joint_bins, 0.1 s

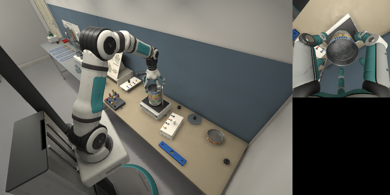R joints -28 27 98 0 54 16, 545 263 1058, 0 0 -100, 98 21 0, 117, tips 0 -67 147, 63 -21 147, 39 54 147, -39 54 147, -64 -21 147. Torso joints 751. Base. Camera 139 -397 1696, 33 64 -69, 85 -53 -9

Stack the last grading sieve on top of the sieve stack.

126 118 141 128 125 130 216 128 127 128 129 128 128 129 129 128 128 128 128 127 128 128 128 128 128 128
